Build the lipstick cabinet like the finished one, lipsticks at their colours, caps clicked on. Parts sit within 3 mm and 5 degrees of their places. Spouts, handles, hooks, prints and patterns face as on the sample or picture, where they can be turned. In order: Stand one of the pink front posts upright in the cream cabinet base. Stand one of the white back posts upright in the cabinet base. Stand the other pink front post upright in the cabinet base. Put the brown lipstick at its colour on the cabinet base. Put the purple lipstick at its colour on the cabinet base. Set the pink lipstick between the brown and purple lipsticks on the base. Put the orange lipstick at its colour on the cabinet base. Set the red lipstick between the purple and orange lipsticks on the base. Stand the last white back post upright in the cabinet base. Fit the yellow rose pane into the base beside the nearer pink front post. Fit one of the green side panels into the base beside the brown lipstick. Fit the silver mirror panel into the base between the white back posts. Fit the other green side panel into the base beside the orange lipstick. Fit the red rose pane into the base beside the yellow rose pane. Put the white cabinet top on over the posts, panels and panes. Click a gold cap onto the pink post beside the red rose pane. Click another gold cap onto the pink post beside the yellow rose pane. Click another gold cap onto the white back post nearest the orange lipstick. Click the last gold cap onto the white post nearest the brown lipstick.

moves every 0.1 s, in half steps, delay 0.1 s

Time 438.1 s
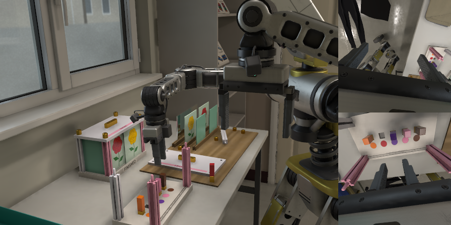C516 R491608504507600498533499595034e514552574 L538554405500600500414500551110e598528377

R577458565498490490500
R580472569498490490500
R584486572498490488500
R584502572498490488500
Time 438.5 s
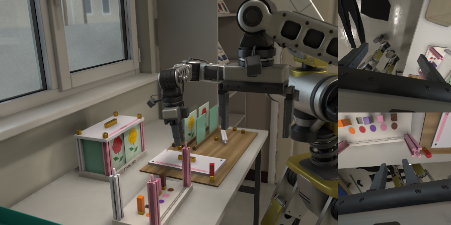C516 R508600518514599498526499597034e522551591 L538554405500600500414500551110e598527377

R581516570498490488500
R578534567498490488500
R574550562497492491500
R562570552497494492500
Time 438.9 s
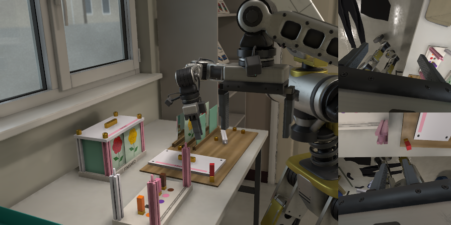C516 R526605533522598497519499598034e535555606 L538554405500600500414500551110e598527377

R546586539498494494500
R528590524499496496500
R514584514499498498500e510520505
R505562507e499510496
